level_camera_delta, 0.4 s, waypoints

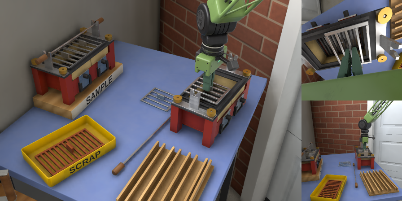R 183 661 927, 0 100 0, -57 0 -82, 5. Base. Camera 797, 1 60 80, 100 -1 0

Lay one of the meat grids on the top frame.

R500513500500500500495 B500500500
